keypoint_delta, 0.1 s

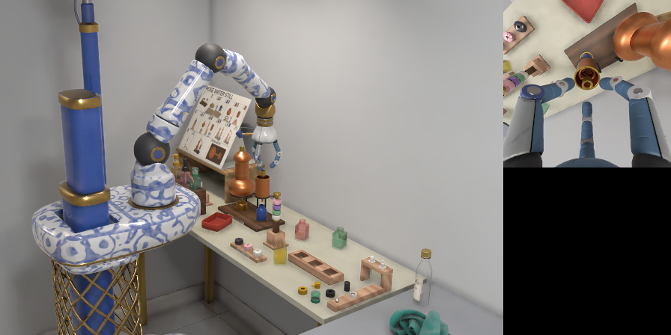R 55 765 2290, -1 100 0, 42 0 91, 44, tips 0 -30 146, 26 15 146, -26 15 147. Base. Camera 996, 0 32 95, 100 -1 0

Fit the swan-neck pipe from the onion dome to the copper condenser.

R492460508496500497505501503t500500500i500500500m500500500 B500500500
